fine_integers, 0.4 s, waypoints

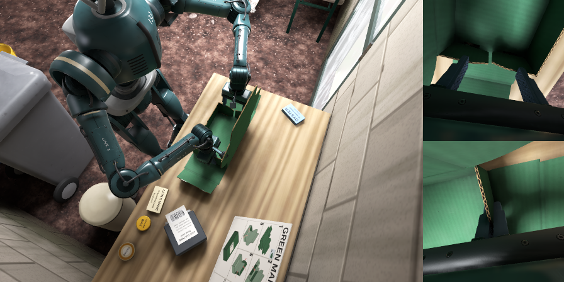R 437 -132 826, 24 1 -97, 0 -100 -1, 3. L 419 117 885, -1 0 -100, -100 2 1, 79. Base. Camera 586 -478 1783, -19 40 -90, 91 42 0
43693,-13156,82631,-31085,26,-3828,329,41863,11707,88535,21940,-22435,-145,7948,0,0,0

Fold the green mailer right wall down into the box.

43585,-13096,82156,-31038,-81,-3711,383,41800,11783,87619,21959,-22204,-369,7196,28,21,-1
